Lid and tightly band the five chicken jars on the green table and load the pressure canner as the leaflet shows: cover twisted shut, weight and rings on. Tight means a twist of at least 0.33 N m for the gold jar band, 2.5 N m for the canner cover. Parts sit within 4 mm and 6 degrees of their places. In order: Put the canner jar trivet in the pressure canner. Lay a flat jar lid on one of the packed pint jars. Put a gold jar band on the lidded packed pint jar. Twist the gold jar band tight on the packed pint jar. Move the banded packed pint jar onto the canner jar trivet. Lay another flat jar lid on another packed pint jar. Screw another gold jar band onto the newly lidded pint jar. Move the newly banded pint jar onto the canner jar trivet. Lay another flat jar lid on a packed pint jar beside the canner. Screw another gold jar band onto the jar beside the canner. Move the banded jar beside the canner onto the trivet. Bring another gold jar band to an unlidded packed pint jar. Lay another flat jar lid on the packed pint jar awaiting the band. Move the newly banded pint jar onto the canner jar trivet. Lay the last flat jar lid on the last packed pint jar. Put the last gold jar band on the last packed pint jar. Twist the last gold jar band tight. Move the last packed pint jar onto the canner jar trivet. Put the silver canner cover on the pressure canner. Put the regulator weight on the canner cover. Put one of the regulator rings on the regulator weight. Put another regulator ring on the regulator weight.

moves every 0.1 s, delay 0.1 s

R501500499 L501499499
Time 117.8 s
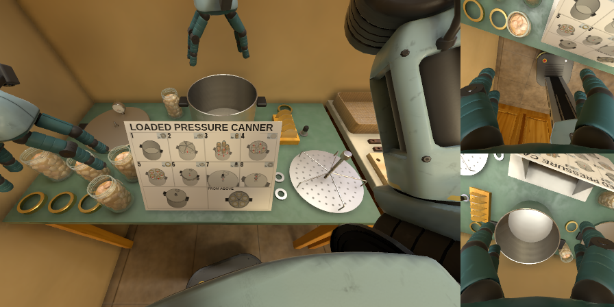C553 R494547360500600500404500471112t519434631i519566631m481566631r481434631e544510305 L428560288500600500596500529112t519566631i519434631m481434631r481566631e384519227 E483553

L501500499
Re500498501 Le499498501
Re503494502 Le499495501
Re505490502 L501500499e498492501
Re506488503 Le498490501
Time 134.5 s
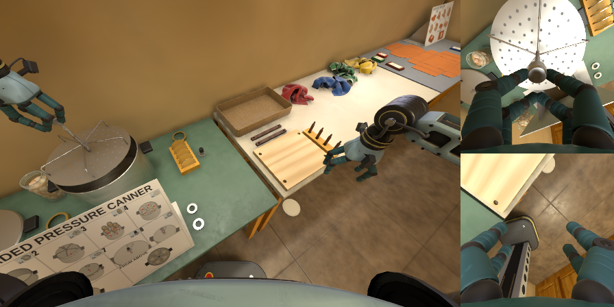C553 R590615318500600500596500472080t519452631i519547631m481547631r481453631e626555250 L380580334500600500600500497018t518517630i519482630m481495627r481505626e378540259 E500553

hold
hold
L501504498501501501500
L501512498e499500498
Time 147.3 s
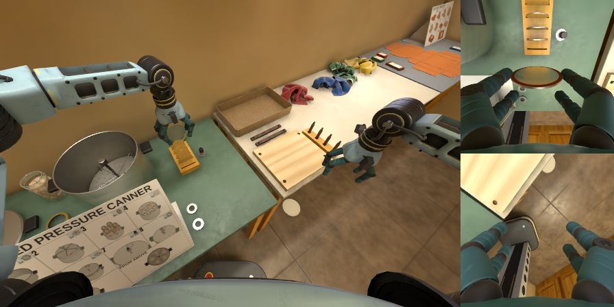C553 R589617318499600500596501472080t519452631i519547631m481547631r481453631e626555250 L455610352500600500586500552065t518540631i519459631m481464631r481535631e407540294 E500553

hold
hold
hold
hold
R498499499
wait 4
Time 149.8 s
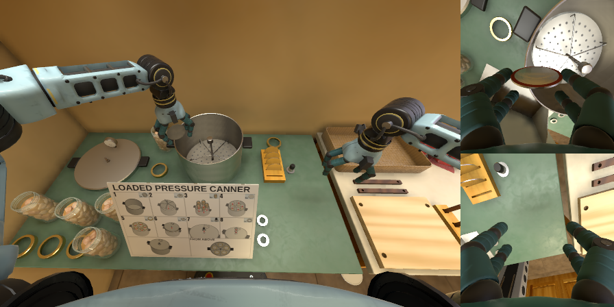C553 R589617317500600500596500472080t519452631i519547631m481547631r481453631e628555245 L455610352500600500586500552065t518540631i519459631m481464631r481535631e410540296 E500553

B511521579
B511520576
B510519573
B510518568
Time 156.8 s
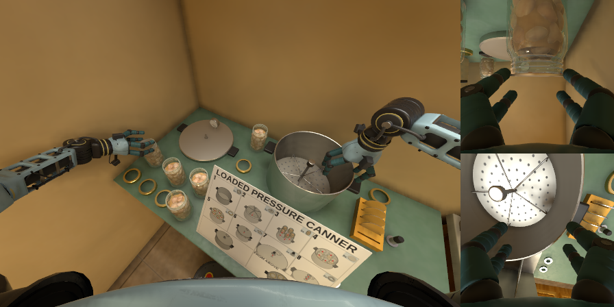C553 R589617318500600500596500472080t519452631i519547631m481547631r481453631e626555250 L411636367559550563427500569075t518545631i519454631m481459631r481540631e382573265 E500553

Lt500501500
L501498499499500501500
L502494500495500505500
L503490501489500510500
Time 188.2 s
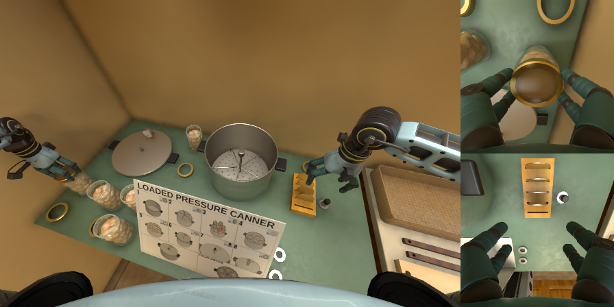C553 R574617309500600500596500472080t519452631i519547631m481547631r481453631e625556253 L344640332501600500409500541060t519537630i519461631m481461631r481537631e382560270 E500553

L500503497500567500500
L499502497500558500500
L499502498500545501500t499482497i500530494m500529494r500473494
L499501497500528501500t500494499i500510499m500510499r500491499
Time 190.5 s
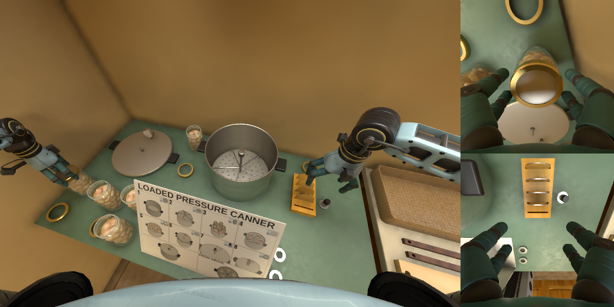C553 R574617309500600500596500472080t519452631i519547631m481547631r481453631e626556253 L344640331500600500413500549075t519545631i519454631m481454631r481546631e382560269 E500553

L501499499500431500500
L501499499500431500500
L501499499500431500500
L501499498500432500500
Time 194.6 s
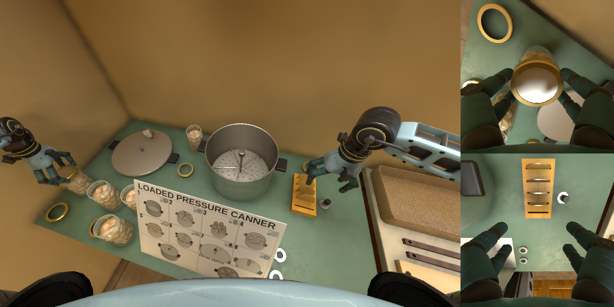C553 R574616309501600500596499472080t519452631i519547631m481547631r481453631e627556252 L345638331500600500477500597060t520537630i519461631m481463631r481537631e381558266 E500553

L527448498500498500500
L538440499500497500500
L546435500500496500500
L551435501500496500500
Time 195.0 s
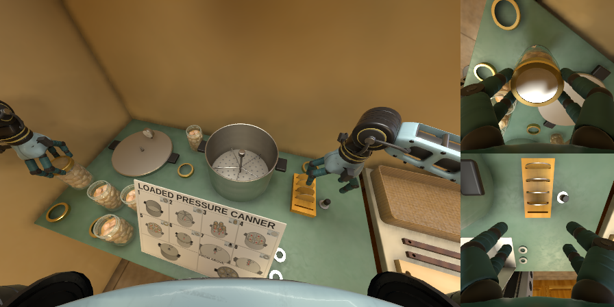C553 R574617309500600500596500472080t519452631i519547631m481547631r481453631e626556253 L356620331500600500474500597060t520537630i519461631m481463631r481537631e377552258 E500553

L557440502500496500500
L564448501500495499500
L573461501500494499500
L579472501500494499500
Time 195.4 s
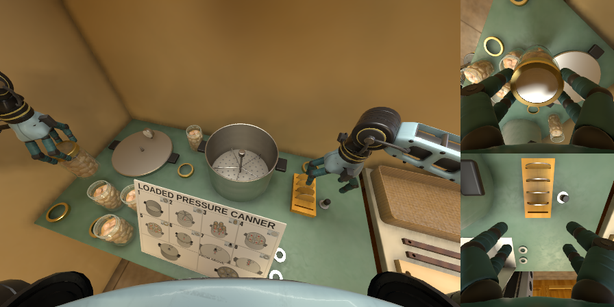C553 R574617309500600500596500472080t519452631i519547631m481547631r481453631e626556253 L380601332499600501468499595060t520537630i519461631m481463631r481537631e376550255 E500553

L583481502499494499500e506491516
L585485502499494499500e509490524
L585486502499493499500e512489529
L585486501500493499500e516487534
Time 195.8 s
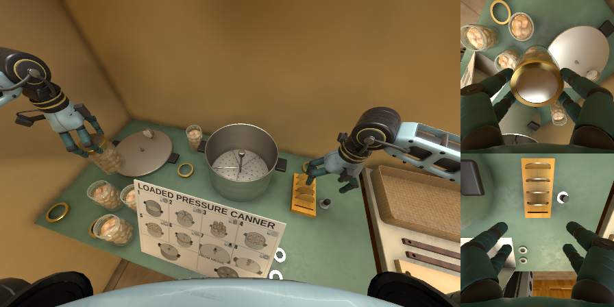C553 R574617309500600500596500472080t519452631i519547631m481547631r481453631e626556253 L408596333499600500460499592060t520537630i519461631m481463631r481537631e378547261 E500553

L586486501500493499500e519486536
L586486501500494499500e524486540
L585486501500494499500e530485543
L585486501500494499500e536483544
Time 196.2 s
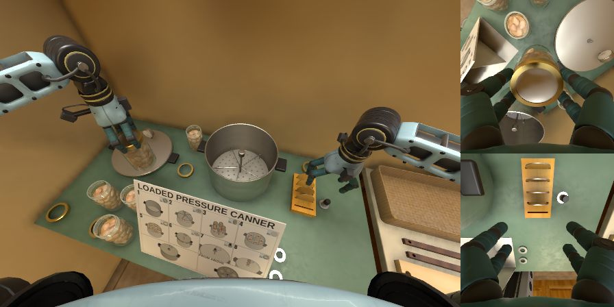C553 R574617309500600500596500472080t519452631i519547631m481547631r481453631e625556253 L436593334499600500453499588060t520537630i519461631m481463631r481537631e385542274 E500553

L585486501500493499500
L586486501500493498500
L586487501500493498500
L585489501500493499500
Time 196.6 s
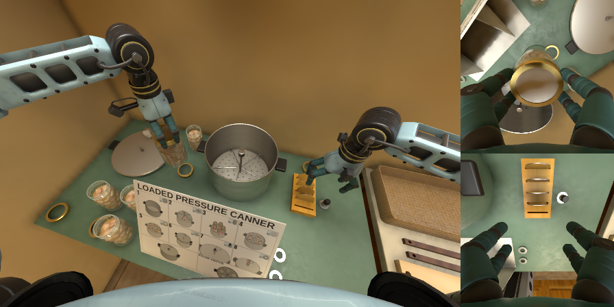C553 R574617309500600500596500472080t519452631i519547631m481547631r481453631e625556253 L465589335499600500446500584060t520537630i519461631m481463631r481537631e401537289 E500553

L583492501500494499500
L578494500500494499500
L563496499e552493518
L545496499501497499500
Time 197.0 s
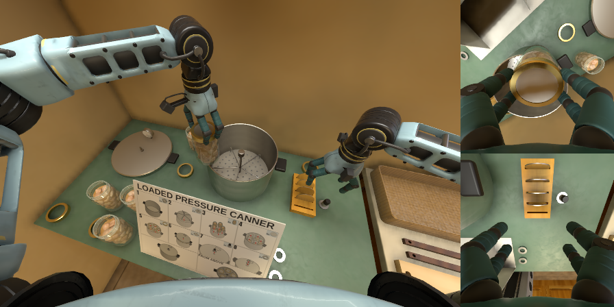C553 R573617309500600500596500472080t519452631i519547631m481547631r481453631e625556252 L490587335499600499441500581060t520537630i519461631m481463631r481537631e421534298 E500553

L525497499501498499500
L510497498
hold
hold
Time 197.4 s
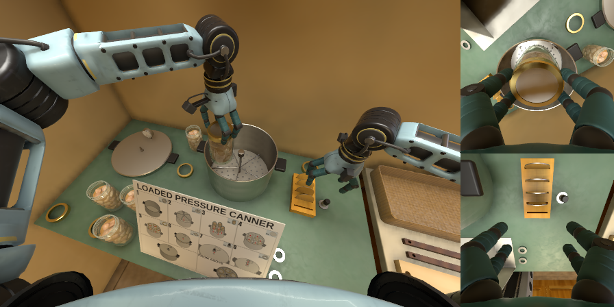C553 R573617309500600500596500472080t519452631i519547631m481547631r481453631e625556253 L494587335499600500439500580060t520537630i519461631m481463631r481537631e426533300 E500553

hold
hold
hold
hold
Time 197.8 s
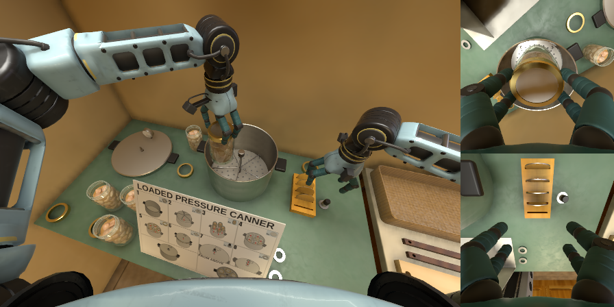C553 R573617309500600500596500472080t519452631i519547631m481547631r481453631e625556252 L494587335500600500440500580060t520537630i519461631m481463631r481537631e426533300 E500553

L497497498
hold
hold
hold
hold
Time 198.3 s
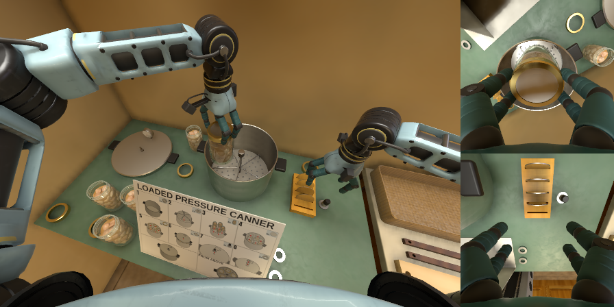C553 R573617309500600500596500472080t519452631i519547631m481547631r481453631e625556252 L494587335500600500440500580060t520537630i519461631m481463631r481537631e426533299 E500553

L499503499
L499511499
L499525499
L499538499
L498551499
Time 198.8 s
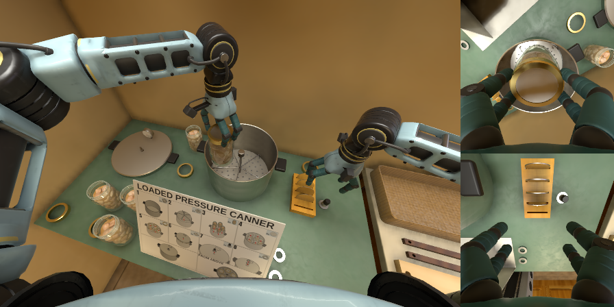C553 R573617309500600500596500472080t519452631i519547631m481547631r481453631e625556253 L494595335499600500439500580060t520537630i519461631m481463631r481537631e426537300 E500553

L498558499
L499562498
L499563498
L499559498
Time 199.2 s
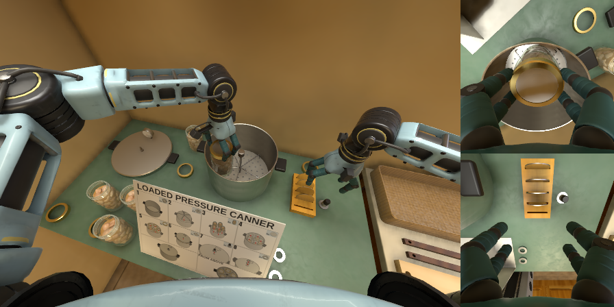C553 R573617309500600500596500472080t519452631i519547631m481547631r481453631e625556252 L494614335499600500439500580060t520537630i519461631m481463631r481537631e427546302 E500553

L499553498
L499541498
L499529498
L499517498
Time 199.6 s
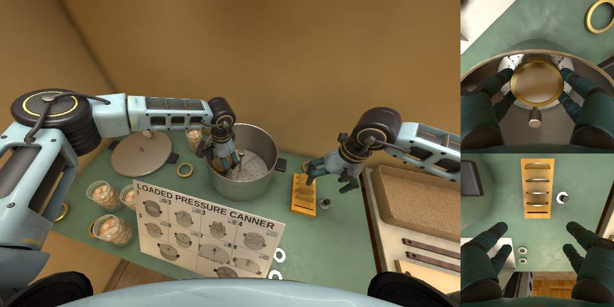C553 R573617309500600500596500472080t519452631i519547631m481547631r481453631e625556252 L494634335499600500439500580060t520537630i519461631m481463631r481537631e429554303 E500553

L499510498t499482497i500530494m500529493r500471493
L499504499t500494499i500510499m500510499r500490499
Lt500501500i500499500m500499500r500501500
Lt500503500i500497500m500497500r500503500
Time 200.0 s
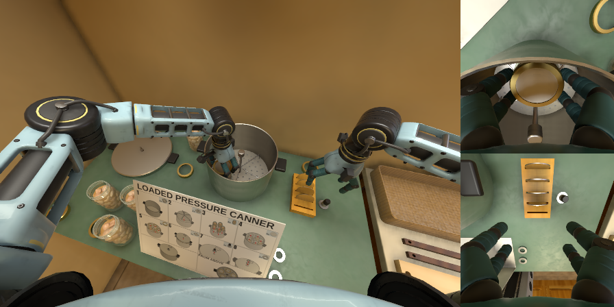C553 R573617309500600500596500472080t519452631i519547631m481547631r481453631e625556253 L494636336500600500439500580063t520539630i519460631m481461631r481539631e429556303 E500553

Lt500505500i500495500m500495500r500505500
Lt499507500i500493500m500493500r500507500
Li500495500
Lt499503501i500499500m500497500r500503500
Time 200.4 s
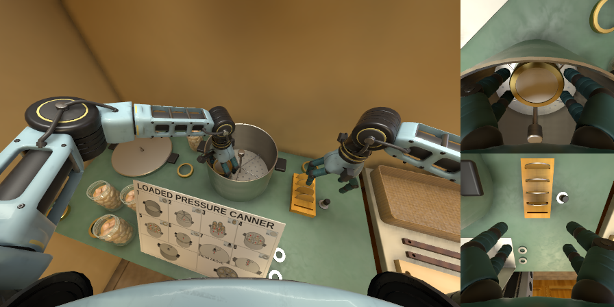C553 R573617309500600500596500472080t519452631i519547631m481547631r481453631e625556253 L494636336499600500439500580077t519547631i519453631m481454631r481546631e429556303 E500553

Lt500500501
hold
Lt500499500
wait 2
R499507499 L499490498
R499517498 L499479498t500502500i500499500m500499500r500501500
R499535498 L499462499
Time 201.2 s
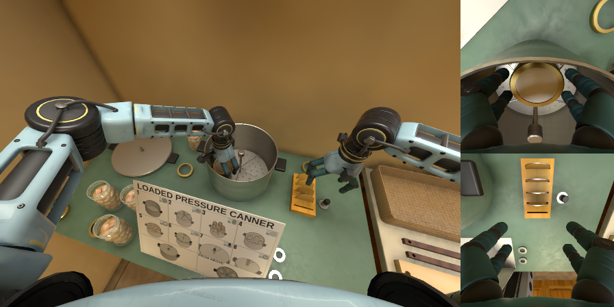C553 R573618309500600500596500472080t519452631i519547631m481547631r481453631e625557253 L494635335500600500439500580075t519545631i519454631m481454631r481546631e429555303 E500553

R499549497 L499451499
R499559497 L499452499r500501500
R499560497501501500500 L499461499
R499550497 L499477499
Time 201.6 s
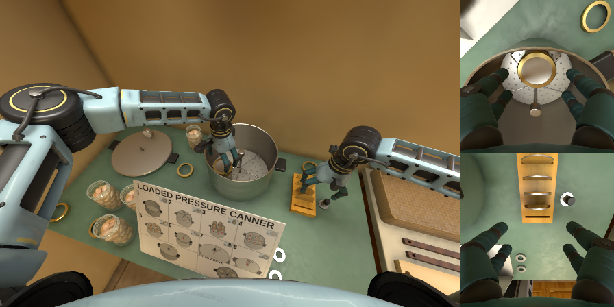C553 R573635309500600499596500472080t519452631i519547631m481547631r481453631e624562256 L494620335500600501439499580077t519547631i519453631m481454631r481546631e426547303 E500553

R499536497 L499489499
R498520498
R499508498
hold
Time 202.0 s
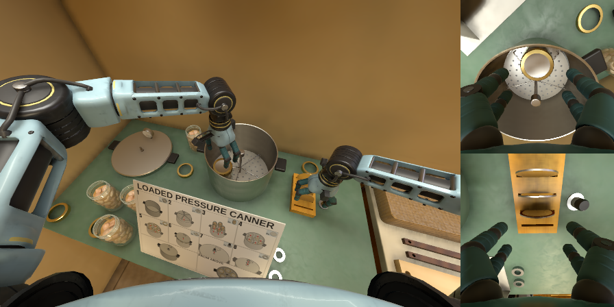C553 R573647308500600500596500471080t519452631i519547631m481547631r481453631e623564257 L494616335500600500439500580077t519547631i519453631m481454631r481547631e426546302 E500553

hold
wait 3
R498499499
hold
hold
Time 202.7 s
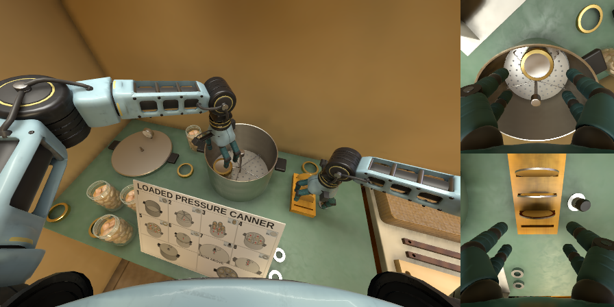C553 R573647308500600500596500471080t519452631i519547631m481547631r481453631e623564257 L494616335500600500439500580077t519547631i519453631m481454631r481547631e426546302 E500553

hold
R499504500
R500509501
R501519501
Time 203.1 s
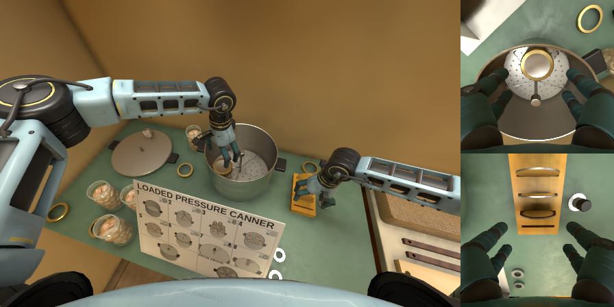C553 R573649309500600500596500471080t519452631i519547631m481547631r481453631e623565257 L494616335500600500439500580077t519547631i519453631m481454631r481547631e426546302 E500553

R501526500
R500529500500500500500
R500527499
R500519499
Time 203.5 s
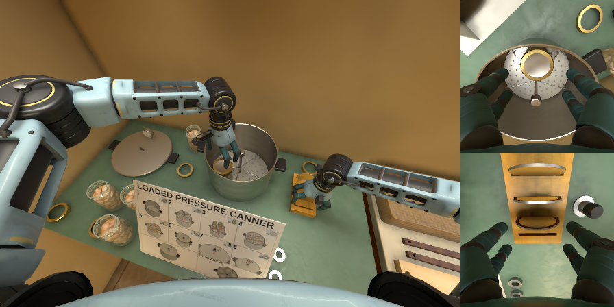C553 R573658309500600500596500471080t519452631i519547631m481547631r481453631e621569260 L494616335499600500439500580077t519547631i519453631m481454631r481547631e426546302 E500553

R499512499
R499505499
hold
hold
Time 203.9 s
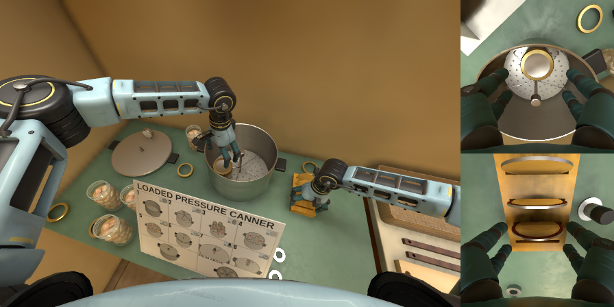C553 R574661309500600500596500471080t519452631i519547631m481547631r481453631e620570260 L494616335500600500439500580077t519547631i519453631m481454631r481547631e426546302 E500553

Rt500506500i500494500m500494500r500506500
Rt500501500i500497500m500497500r500503500
Rt500502500i500496500m500496500r500504500
Rt500505500i500495500m500495500r500505500
Rt500505500i500495500m500495500r500505500
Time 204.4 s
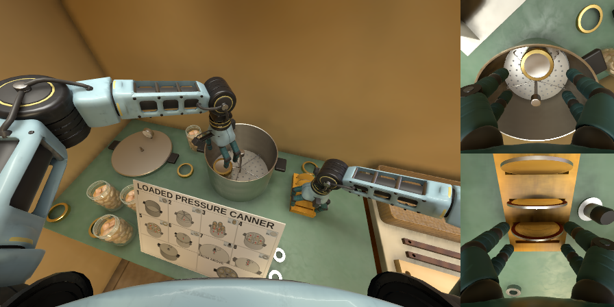C553 R574661309500600500596500471073t519455631i519544631m481544631r481456631e620570260 L494616335500600500439500580077t519547631i519453631m481454631r481547631e426546302 E500553

Rt500505500i500495500m500495500r500505500
Rt500505500i500496500m500496500r500504500
Rt500502500
Rt500501500
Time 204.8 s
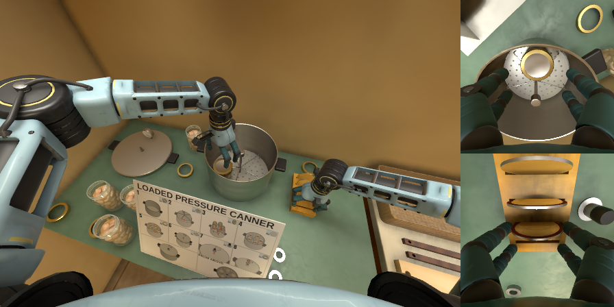C553 R574661309500600500596500471066t519459631i519541631m481538631r481462631e620570260 L494616335500600500439500580077t519547631i519453631m481454631r481547631e426546302 E500553

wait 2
Rt500501500i500498500
Rt500501500i500501500
Rt500498500i500503500m500503500r500497500
Rt500496500i500505500m500505500r500495500
Rt500495500i500505500m500506500r500494500
Rt500497500i500503500m500506500r500494500
Ri500501500
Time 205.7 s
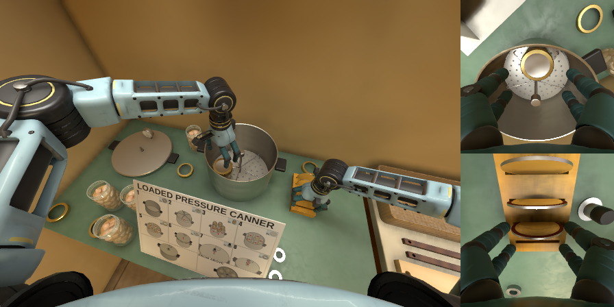C553 R574661309500600500596500471075t519455631i519546631m481543631r481457631e620570260 L494616335500600500439500580077t519547631i519453631m481454631r481547631e426546302 E500553

hold
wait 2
R499499500t500504500i500495500m500495500r500505500
hold
Rt500504500i500495500m500495500r500505500
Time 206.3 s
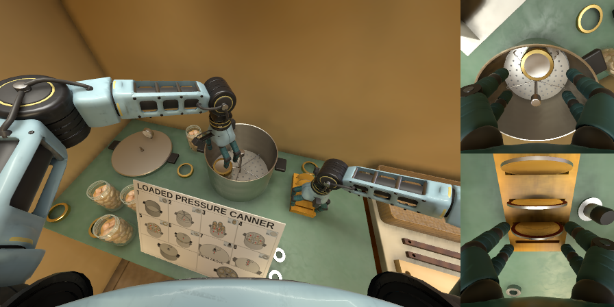C553 R574661309500600500596500471070t519457631i519543631m481542631r481458631e620570260 L494616335500600500439500580077t519547631i519453631m481454631r481547631e426546302 E500553

Rt500505500i500495500m500495500r500505500
Ri500495500
Rt500501500i500497500
hold
Ri500497500
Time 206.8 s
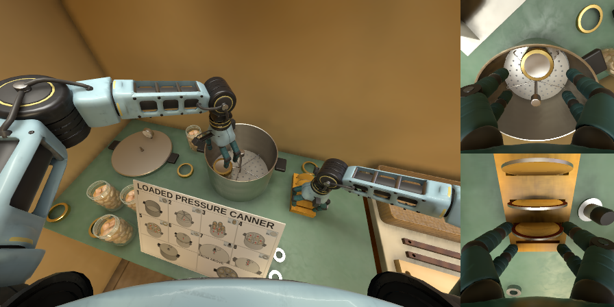C553 R573661309500600500596500471065t519459631i519540631m481537631r481463631e620570260 L494616335500600500439500580077t519547631i519453631m481454631r481547631e426546302 E500553

Rt500503500i500495500m500498500r500502500
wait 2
R500494499 L492497501500500499500
R500488499 L484495504
R499479499 L469494508
R498473499e504488498 L456495511e472495491
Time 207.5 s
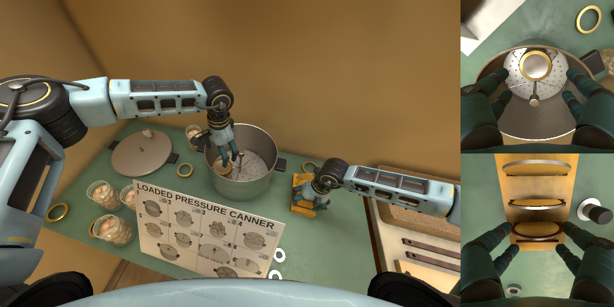C553 R574659309500600500596500471065t519459631i519540631m481536631r481464631e621569259 L491615337500600500440500580077t519547631i519453631m481454631r481547631e422546301 E500553

R493467500 L447499514
R486463502 L447504514
R473457505 L456507512
R461451507 L469508508
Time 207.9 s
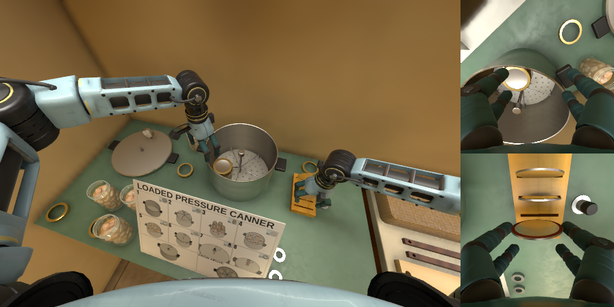C553 R571647310500600501596500471065t519459631i519540631m481536631r481464631e622565260 L474615342501600500439501580077t519547631i519453631m481454631r481547631e412546297 E500553

R452445509 L483505504
R447441510
R444440510
R442442511 L499500499
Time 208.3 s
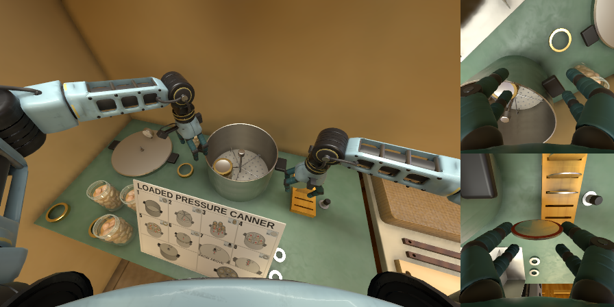C553 R553626314500600500596500471065t519460631i519540631m481536631r481464631e616563271 L468616343501600500439500580077t519547631i519453631m481454631r481547631e409546296 E500553

R439450511e459490550
R439460511
R447474509
R461485506
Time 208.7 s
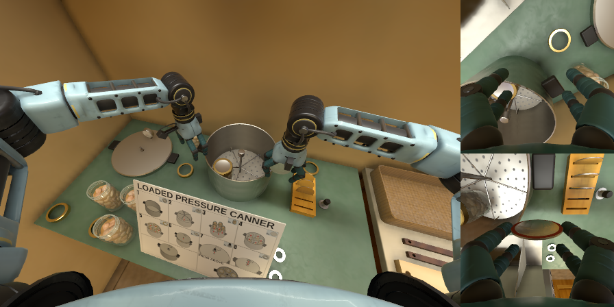C553 R533612318501600500596499471065t519460631i519540631m481536631r481464631e603560287 L468617343500600500439500580077t519547631i519453631m481454631r481547631e410546296 E500553

R478493502
R490497500
hold
hold
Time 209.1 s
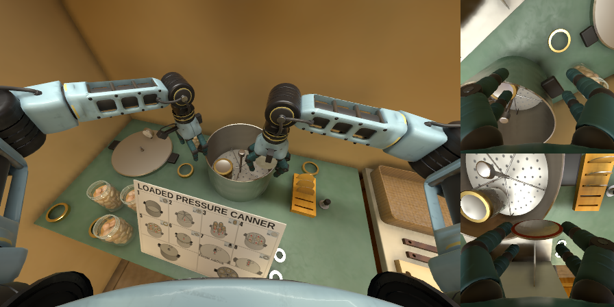C553 R527610319500600500596500471065t519460631i519540631m481536631r481464631e598560291 L468617343500600500439500580077t519547631i519453631m481454631r481547631e410546296 E500553

hold
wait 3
R501500499
R502500499
hold
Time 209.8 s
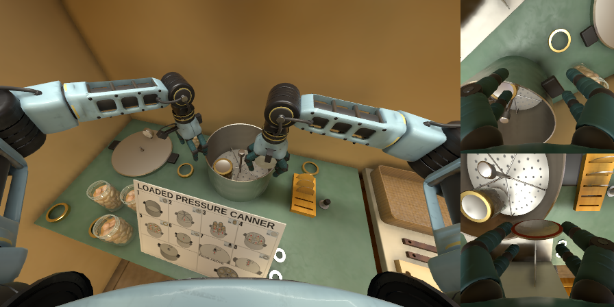C553 R527610319500600500596500471065t519460631i519540631m481536631r481464631e598560290 L468617343500600500439500580077t519547631i519453631m481454631r481547631e410546296 E500553

hold
hold
hold
B501504507
B504512520
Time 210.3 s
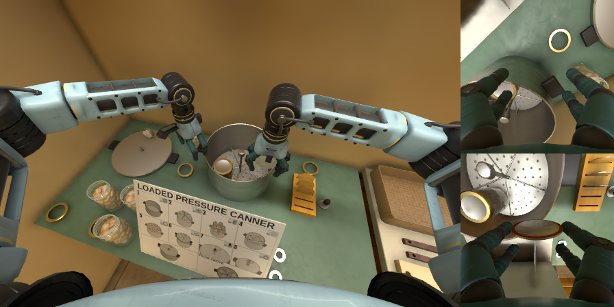C553 R527610319500600500596500471065t519460631i519540631m481536631r481464631e598560290 L468617343500600500439500580077t519547631i519453631m481454631r481547631e409546296 E500553

B506521534
B508530546
B509536557
B511541565
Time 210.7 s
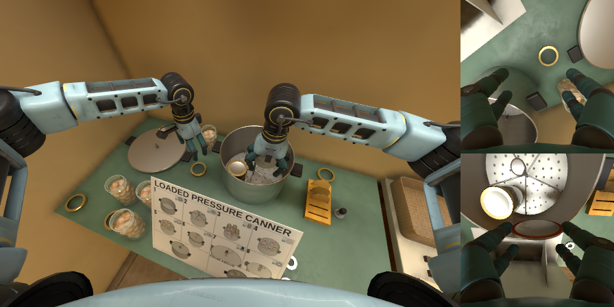C553 R527610319500600500596500471065t519460631i519540631m481536631r481464631e593560294 L467617343500600500439500580077t519547631i519453631m481454631r481547631e404546294 E500553

L500499498 B511545571
B511547573
B511546573
B511544570
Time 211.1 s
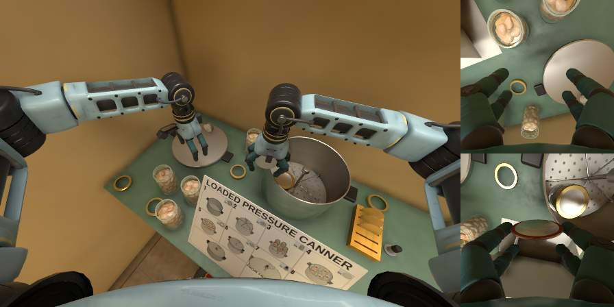C553 R528610319500600500596500471065t519460631i519540631m481536631r481464631e599560290 L468617343500600500439500580077t519547631i519453631m481454631r481547631e410546296 E500553

B510541565
B509535556
B508528545
B506521533
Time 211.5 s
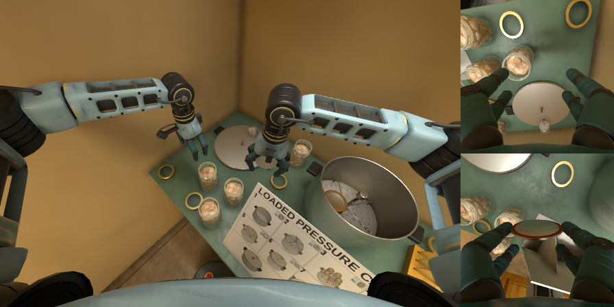C553 R528610318501600500596499471065t519460631i519540631m481536631r481464631e598560291 L469617343501600500439501580077t519547631i519453631m481454631r481547631e409546295 E500553

B503512519
hold
hold
hold
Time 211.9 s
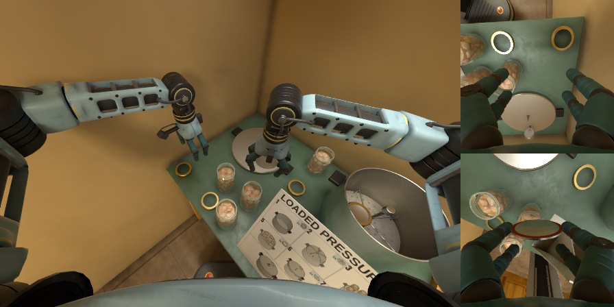C553 R528610319500600500596500471065t519460631i519540631m481536631r481464631e600560290 L469617343501600500440501580077t519547631i519453631m481454631r481547631e411546296 E500553

hold
hold
hold
hold
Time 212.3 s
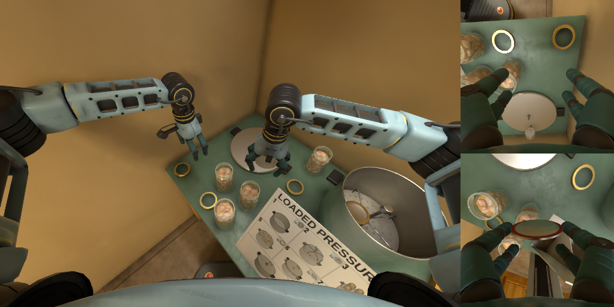C553 R528610319500600500596500471065t519460631i519540631m481536631r481464631e599560290 L469617343500600500439500580077t519547631i519453631m481454631r481547631e410546296 E500553

hold
R491499501500506500500 L495496494
R479499504500513500500 L486493489
R458501508500524500500 L471488479
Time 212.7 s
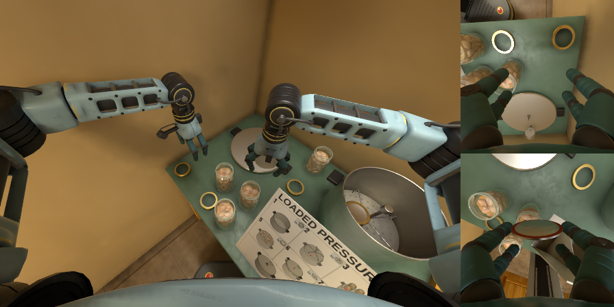C553 R526610319500600500595500467065t519460631i519540631m481536631r481464631e595560292 L467616343500600500439500580077t519547631i519453631m481454631r481547631e407546295 E500553

R441505512500534500500 L458485471
R429514514501541500500 L448487463
R425522514501543500500 L442493458
R429530513501542500500 L443502457
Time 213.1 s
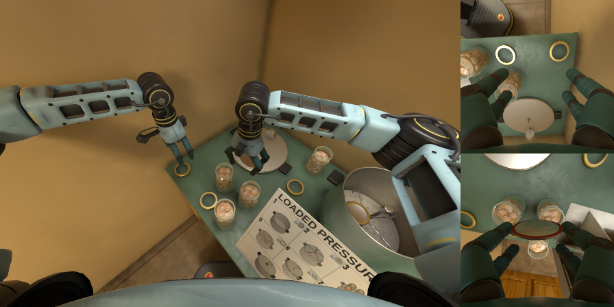C553 R507613324500600499574499433065t519460631i519540631m481536631r481464631e575563300 L453612333501600501439500580077t519547631i519453631m481454631r481547631e392545282 E500553

R437534512502538501500 L448508460
R453531509502529501500 L460511469
R470525506502519501500 L472510478
R486514503502510501500 L486506487
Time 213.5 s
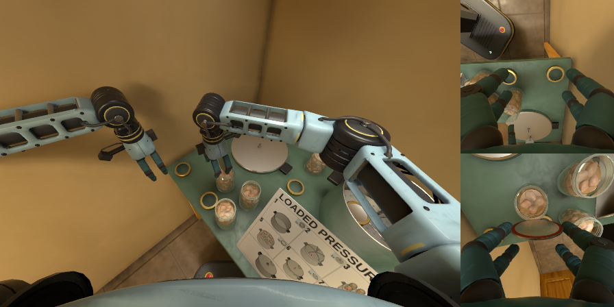C553 R487624329501600499541499409065t519460631i519540631m481536631r481464631e557568302 L437615321501600501439500580077t519547631i519453631m481454631r481547631e381548268 E500553

R495507501
L499500497
L500500499
hold
